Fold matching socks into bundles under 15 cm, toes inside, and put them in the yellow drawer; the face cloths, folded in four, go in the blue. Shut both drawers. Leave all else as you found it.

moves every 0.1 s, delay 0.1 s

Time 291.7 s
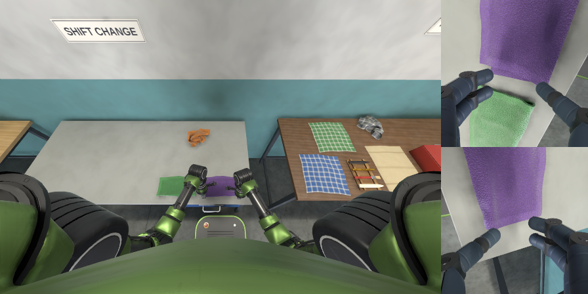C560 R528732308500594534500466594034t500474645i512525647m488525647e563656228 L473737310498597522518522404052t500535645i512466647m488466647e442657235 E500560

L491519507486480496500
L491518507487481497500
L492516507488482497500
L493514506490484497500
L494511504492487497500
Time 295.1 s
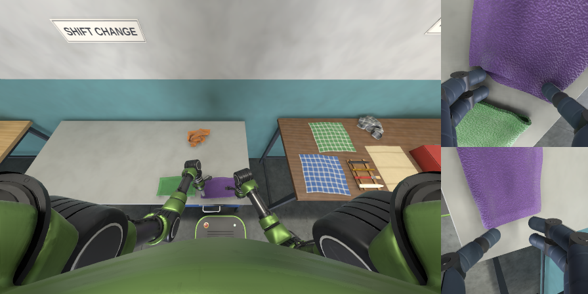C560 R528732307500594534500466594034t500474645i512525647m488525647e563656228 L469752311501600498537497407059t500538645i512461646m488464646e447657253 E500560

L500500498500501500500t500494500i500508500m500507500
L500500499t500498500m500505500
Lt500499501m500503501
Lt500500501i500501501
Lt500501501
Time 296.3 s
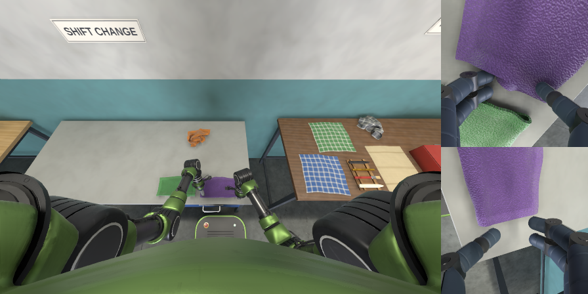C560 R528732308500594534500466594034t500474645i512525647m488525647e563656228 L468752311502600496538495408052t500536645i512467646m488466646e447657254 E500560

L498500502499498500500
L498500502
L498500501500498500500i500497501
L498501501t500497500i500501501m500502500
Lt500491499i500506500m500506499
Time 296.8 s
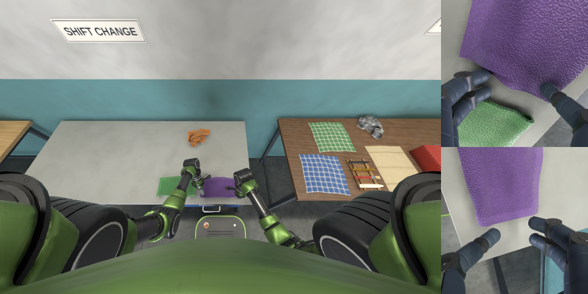C560 R528732307500594534500466594034t500474645i512525647m488525647e563656228 L467752312502600495540495409060t500540645i512462646m488464646e447656256 E500560

L499501500t500485498i500511499m500510499
Lt500485498i500512499m500511499
Lt500491499
hold
Li500503500m500503500
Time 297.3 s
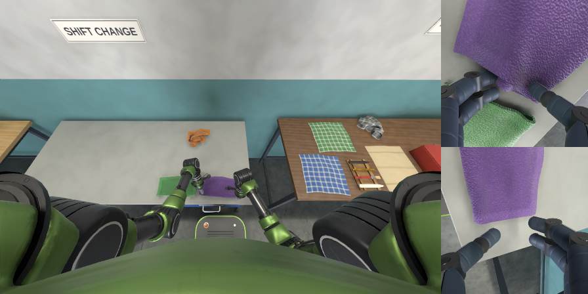C560 R528732307500594534500466594034t500474645i512525647m488525647e563656228 L467752312502600495541495409033t500525644i512474645m488475645e447656256 E500560

Lt500500501
L500500499499500500500t500501501i500500501m500500501
L500499499497500499500
L500498500495500498500
L500498501494500497500t500501501
L500498503493500497500
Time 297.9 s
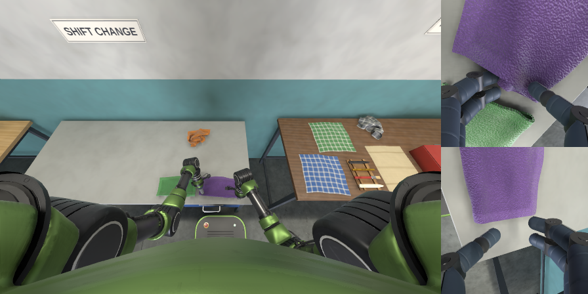C560 R528732307500594534500466594034t500474645i512525647m488525647e563656228 L467752313503600491541491409033t500525645i512475646m488476646e448656259 E500560

L500499503
L500499503
L501499503499500499500
L501499503
L501499503
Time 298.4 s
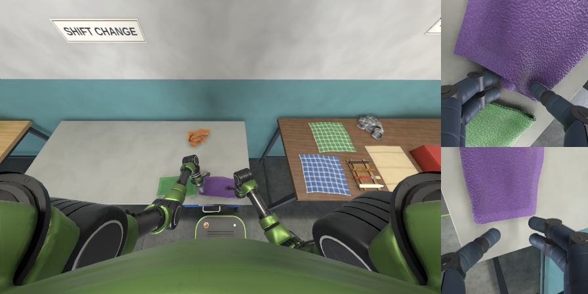C560 R528732307500594534500466594034t500474645i512525647m488525647e563656228 L467751313506599487540486410033t500526645i512475646m488476646e448655262 E500560

L500500504
L500500504
L500500503
hold
hold
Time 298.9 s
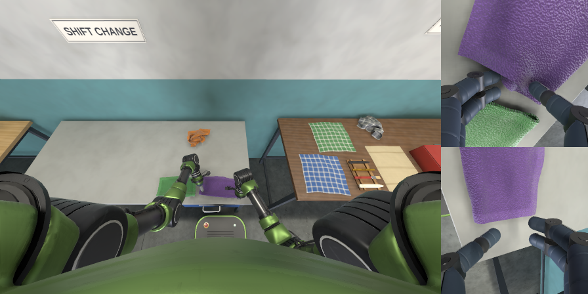C560 R528732307500594534500466594034t500474645i512525647m488525647e563656228 L467751315506599487540486410033t500526645i512475646m488476646e448655265 E500560

hold
L503499500498498499500
L505498501496495498500t500502500i500498500m500499500
L508498502494492497500t500504500i500496500m500496500
L510498503493490496500t500505500i500495500m500493500
L511498503492488495500i500495500
L510498503492487495500i500496501
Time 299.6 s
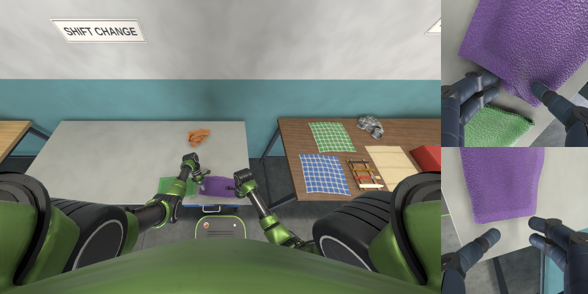C560 R528732307500594534500466594034t500474645i512525647m488525647e563656228 L470751316509598483546480413039t500529645i512473646m488473646e448654268 E500560

L510498504493485496500i500496501
L509498504495482497500
L509499505497480498500
L508499505499478498500i500497501
L507500506500478499500i500497501
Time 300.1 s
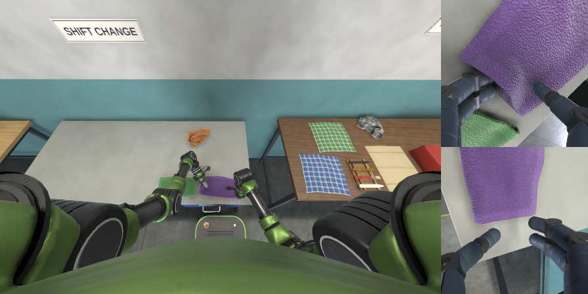C560 R528732307500594534500466594034t500474645i512525647m488525647e563656228 L474750317518596477561471426044t500531645i512470646m488469646e448653272 E500560

L507500507500477499500
L506500507499477499500
L505500507499477499500
L504500507500477499500
L504500507500478500500i500497501
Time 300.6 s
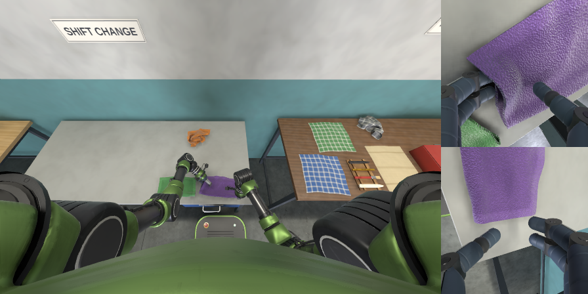C560 R528732307500594534500466594034t500474645i512525647m488525647e563656228 L476750321526595484581469450045t500531645i512470646m488469646e446654267 E500560

L504500506500478500500
L504500506500478500500
L503500506501478500500
L503500506501479500500
L502500505501482500500
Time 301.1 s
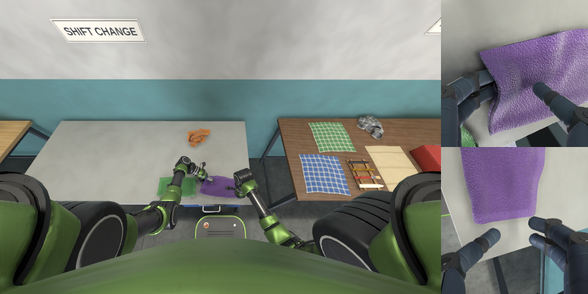C560 R528732307500594534500466594034t500474645i512525647m488525647e563656228 L478750324529595491591469473045t500531645i512469647m488469646e446656261 E500560

L501500504500486499500
L501500502500491499500
L500500501
hold
L500501499500499500500
